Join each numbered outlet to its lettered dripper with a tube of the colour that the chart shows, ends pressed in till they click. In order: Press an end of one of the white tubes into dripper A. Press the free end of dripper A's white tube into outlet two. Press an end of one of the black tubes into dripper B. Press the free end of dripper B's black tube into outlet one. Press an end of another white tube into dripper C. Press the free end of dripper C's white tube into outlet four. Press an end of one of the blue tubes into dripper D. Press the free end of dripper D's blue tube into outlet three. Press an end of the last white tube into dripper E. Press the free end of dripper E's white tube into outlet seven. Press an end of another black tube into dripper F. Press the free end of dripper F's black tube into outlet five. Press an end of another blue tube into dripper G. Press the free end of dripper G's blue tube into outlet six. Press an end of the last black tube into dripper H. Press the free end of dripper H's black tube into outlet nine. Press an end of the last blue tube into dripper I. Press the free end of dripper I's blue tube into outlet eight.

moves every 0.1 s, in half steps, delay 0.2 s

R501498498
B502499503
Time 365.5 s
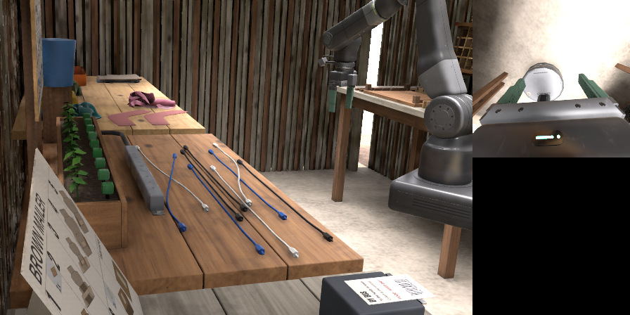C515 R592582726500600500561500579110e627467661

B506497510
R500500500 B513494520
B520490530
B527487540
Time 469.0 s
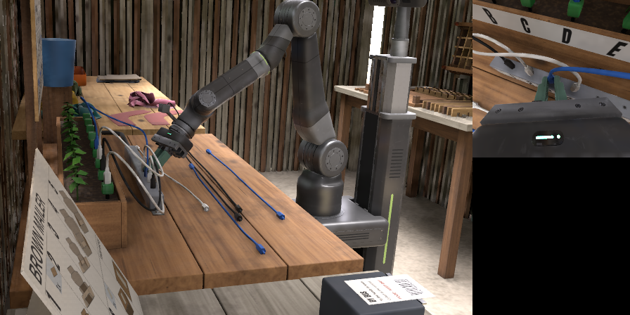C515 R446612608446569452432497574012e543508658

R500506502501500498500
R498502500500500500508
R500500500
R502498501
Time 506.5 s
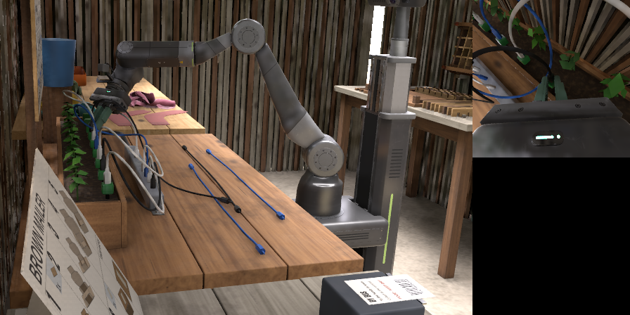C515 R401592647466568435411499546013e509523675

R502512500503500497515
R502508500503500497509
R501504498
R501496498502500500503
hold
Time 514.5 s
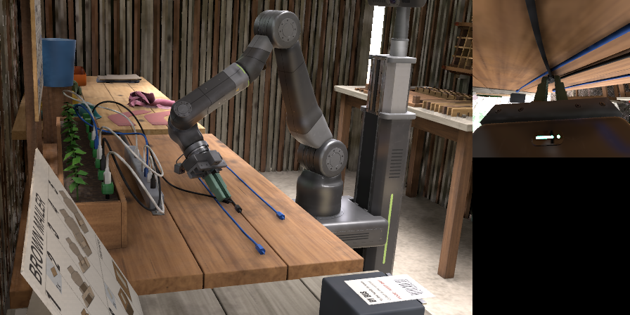C515 R499622592553568450560511579013e529516647

hold
hold
hold
R501478504503498503500
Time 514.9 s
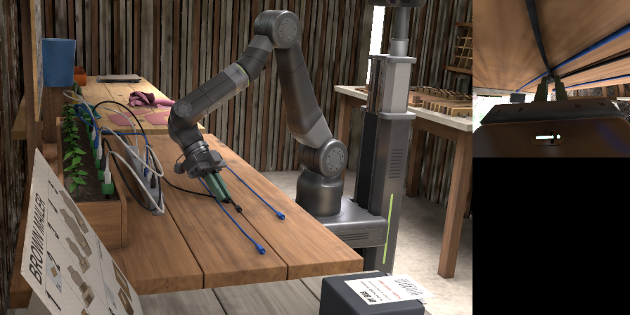C515 R499622592553568450560511579013e529516647

R500458510506494509500
R500446525510482518500
R497446540515472529500
R491444558519464539500
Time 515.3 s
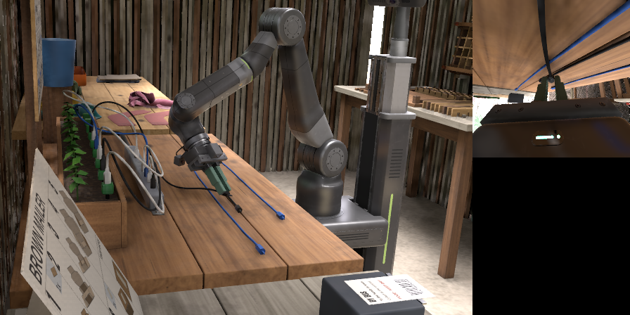C515 R499615594551574457554511583013e535512650

R486446571521458544500
R475450580519456547500
R466458584516456550500
R456466586512458551500
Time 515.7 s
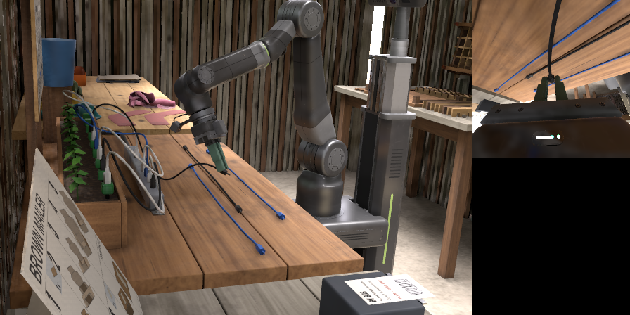C515 R495604608534592481524511596013e549507657

R448472586508458552500
R439480580504458552500
R429486574500458553500
R418494564494458555500
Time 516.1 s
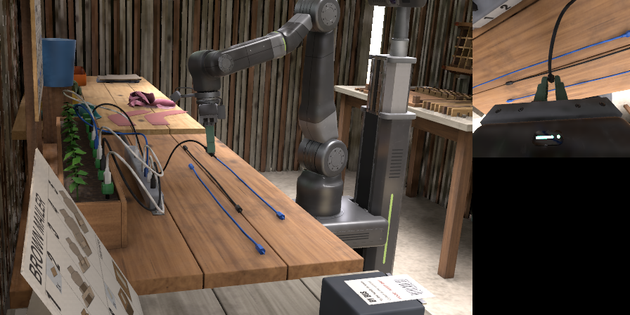C515 R484598625502600491489509599013e560503667

R412500553490458554500
R407506540486460553500
R405512526483462551500
R412516512482464545500
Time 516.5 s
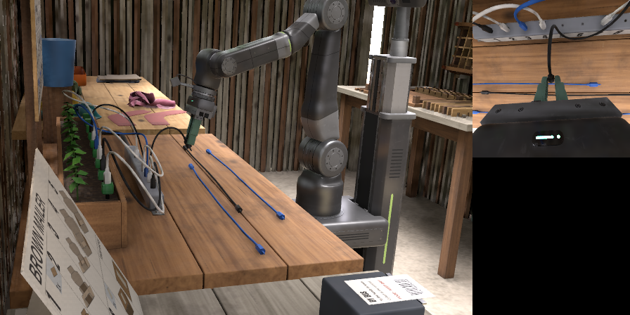C515 R466597637469593480457505590013e564503672

R422518502480468539500
R435518493481474533500
R443516486484480526500
R449520483489488515500
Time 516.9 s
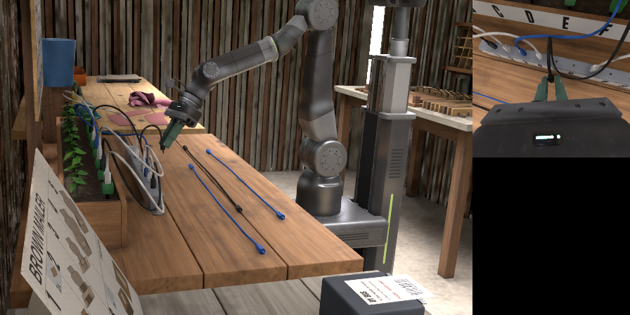C515 R449601637451577458436501577013e555504670

R454522480
R467520481
R482512486
R492504494
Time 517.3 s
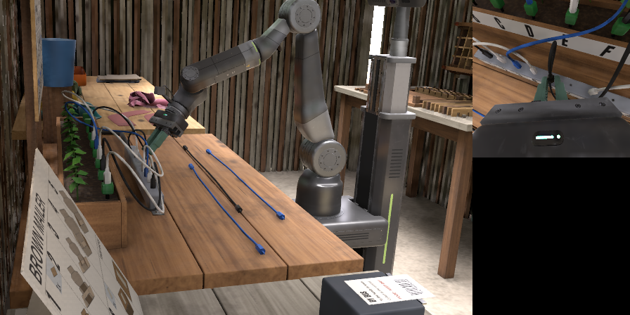C515 R440605633449572452432501573013e544506668

hold
hold
hold
R502500500
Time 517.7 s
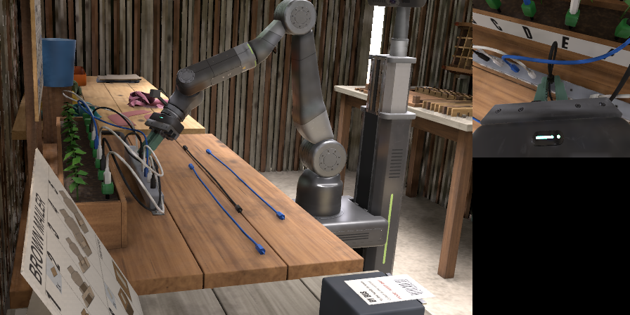C515 R439606632449571452432501573013e543507668

R502504500500500502500
R504508499501500506500
R504512501
R502514501
R502518500
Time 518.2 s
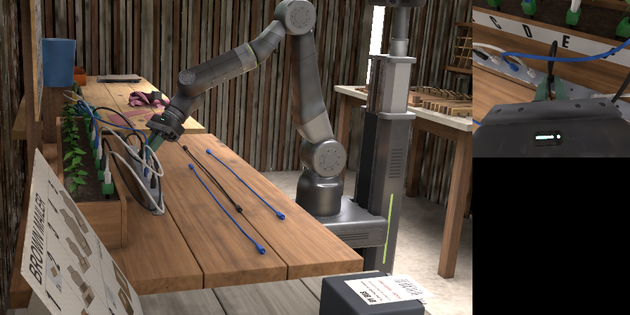C515 R439608632447570453432498573013e542507667

R502518500
R502520500500500500500
R502522500
R502522500
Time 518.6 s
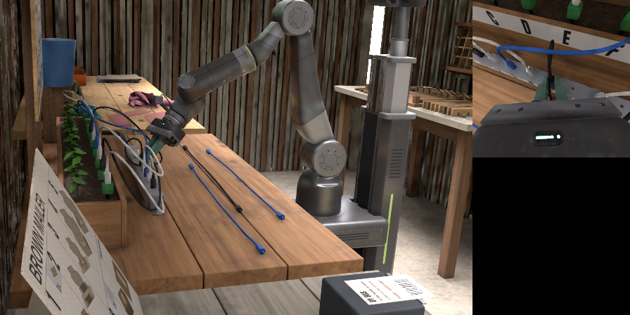C515 R439611632446569452432498574013e540507667

R502520500
hold
hold
hold
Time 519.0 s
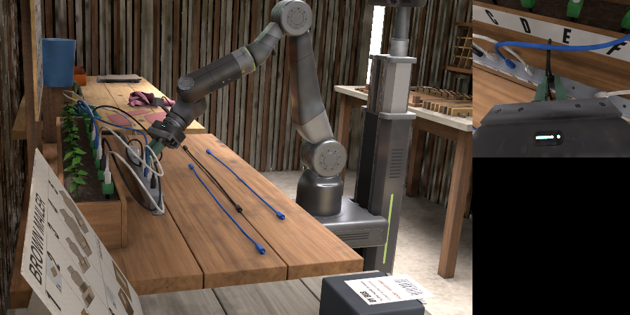C515 R439611632446569452432498574013e540508667

R502520500
R502522500
R502524500
R502526500
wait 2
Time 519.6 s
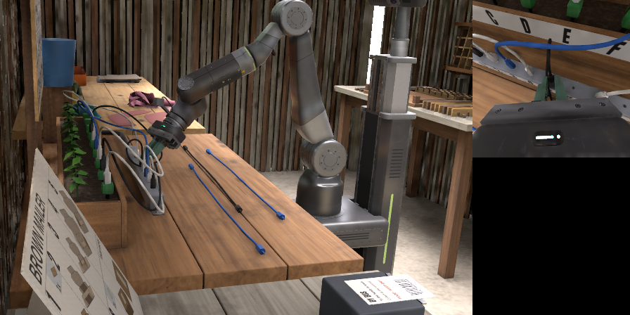C515 R439611632445568451432498574013e539508667

hold
R502520500503500495515
R502512500503500495508
R502508500
R502504500503498497513
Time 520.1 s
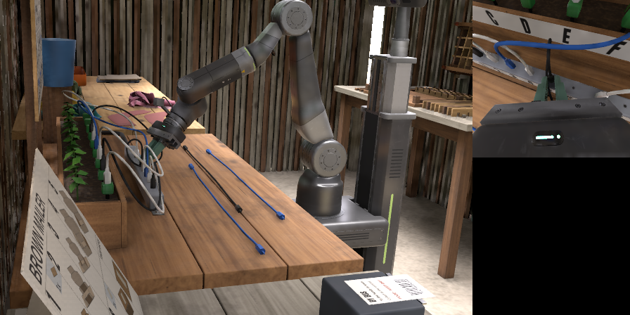C515 R439612632446568451433499574013e540508667

hold
hold
hold
hold
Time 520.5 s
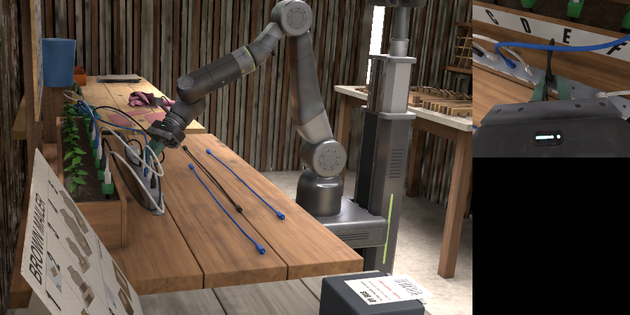C515 R439611632446569452432499573026e540508667

hold
R504504501
R512492509
R523476519502502500500
R535456529500508500500
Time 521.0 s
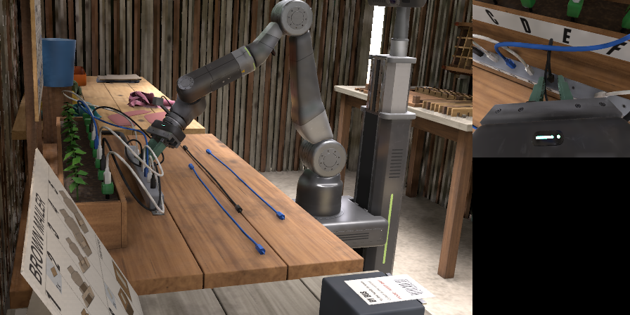C515 R440610633447570452432499573026e541507668

R547444534498514500500
R560436537497520503500
R568432538497524505500
R572432535495526505500
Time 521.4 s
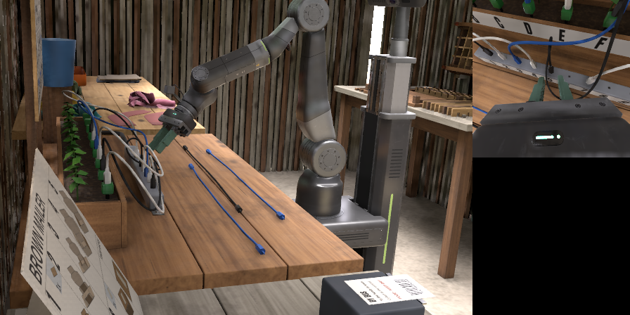C515 R449600640442569456439499580026e558503672

R571434531495526505500
R568438529497524505500
R564442528497522505500
R543460519499514502500
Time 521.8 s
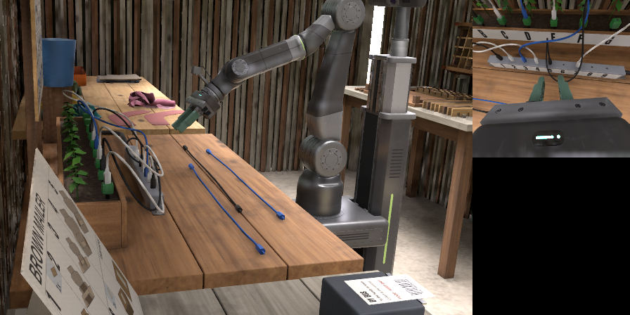C515 R465586647432565466455500589026e585503681

R516484509
hold
hold
R500500500
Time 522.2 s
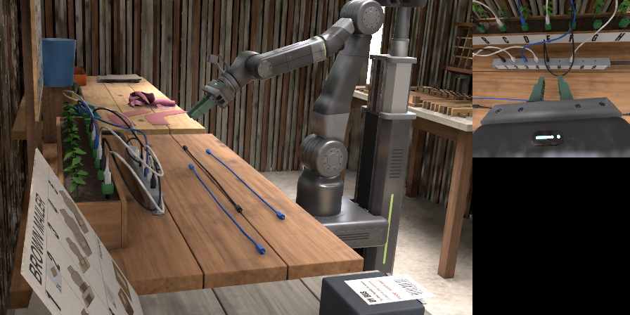C515 R470580649429564470461500592026e594505685

hold
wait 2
R498500499
R498502499
hold
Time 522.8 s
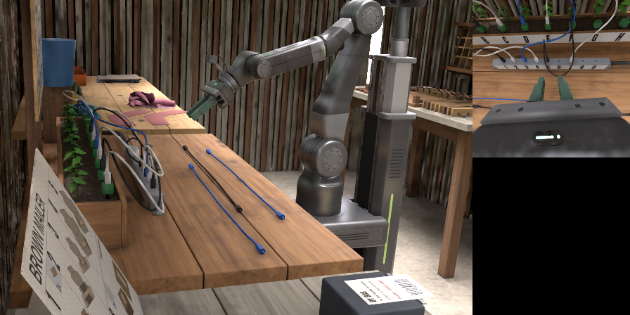C515 R470580649429564470461500592026e594505685

hold
hold
R506502501503494495500
R511504504506490490500
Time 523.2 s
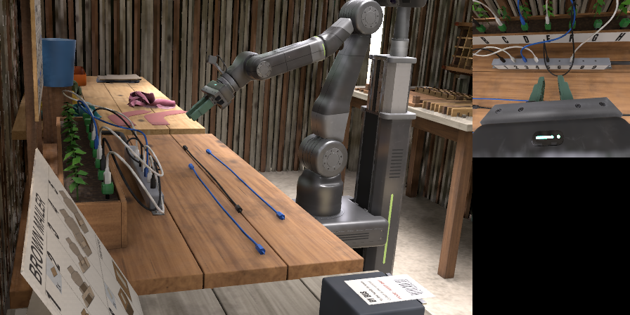C515 R470581649429564470461500592026e593505685

R520508506510482481500
R530514507517472469500
R537524508524462464500
R537534510530456460500
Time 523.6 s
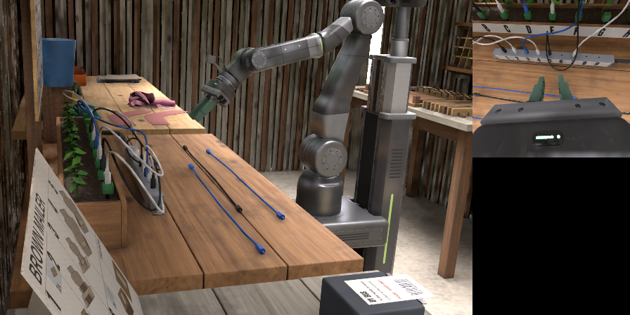C515 R475583651447578467445499584026e593505683

R531540511536454459500
R524544513540454462503
R517546512543454465500
R511544514546454469505
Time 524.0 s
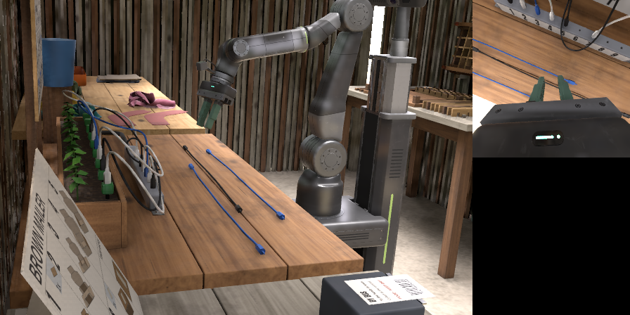C515 R481590653477594475423498564026e581503678

R503542514549454474500
R499540513551454480500
R493538514552456484500
R489536515553456488504
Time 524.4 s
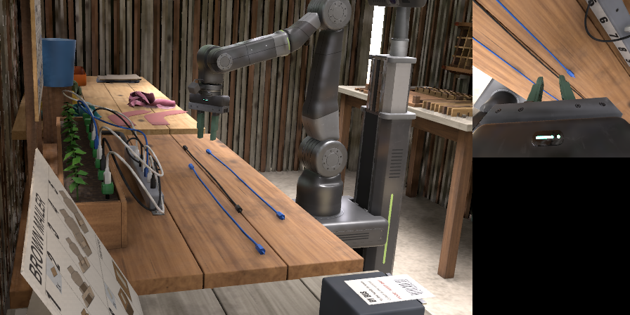C515 R482599656500600507406497533031e564503672

R485534514554456492500
R480532511553456498500
R478528511550458503500
R476522510544462504500
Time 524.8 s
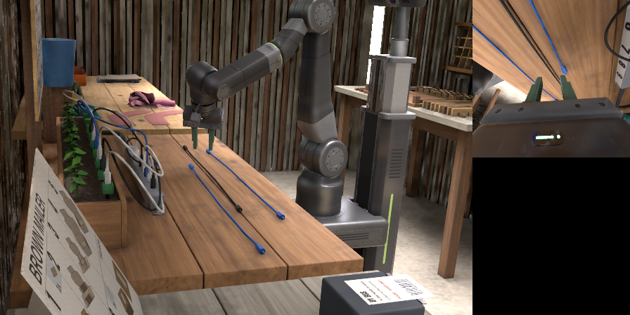C515 R478608659495587549400497495035e552505662

R477516507538468505500
R481514505530474507500
R482514504515484505500
R484514504
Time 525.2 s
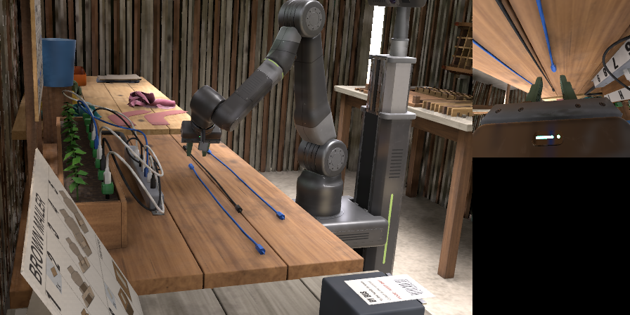C515 R473611660480571567404498473035e545508654

R490508502500500500500
hold
hold
hold
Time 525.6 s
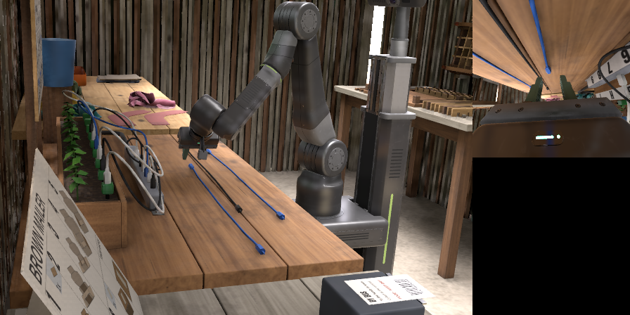C515 R471613660479571567404498472035e543509652

hold
hold
R502498501
hold
R502498501
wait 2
